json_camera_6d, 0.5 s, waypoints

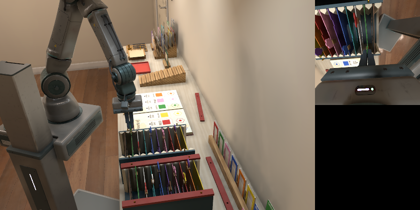R -109 79 1157, 5 85 52, -99 11 -8, 2. Base. Camera 847, -5 -85 -52
{"arm": {"position": [-0.109, 0.079, 1.157], "rotation": [0.119, 0.516, -0.848, -0.992, 0.105, -0.075], "gripper": 0.002}, "base": [0.000, 0.000, 0.000]}

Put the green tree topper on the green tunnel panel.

{"arm": {"position": [-0.108, 0.112, 1.177], "rotation": [0.119, 0.516, -0.848, -0.992, 0.106, -0.074], "gripper": 0.000}, "base": [0.000, 0.000, 0.000]}
